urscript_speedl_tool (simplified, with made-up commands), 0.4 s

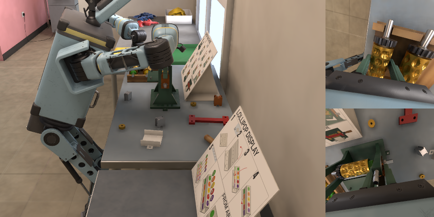R 12 593 1542, 2 100 0, 0 0 -100, 25. L -174 716 1950, -16 99 0, 99 16 0, 50. Base. Camera 762, 0 45 89, 100 0 0

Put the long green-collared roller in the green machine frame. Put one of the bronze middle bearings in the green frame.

right: speedl(in_tool([-0.002, 0.000, -0.005, 0.00, 0.00, 0.00]), a=5)
right: rq_move(163)
left: speedl(in_tool([0.000, 0.000, 0.000, 0.00, 0.00, 0.00]), a=5)
left: rq_move(161)
set_base([0.000, 0.000, 0.000])
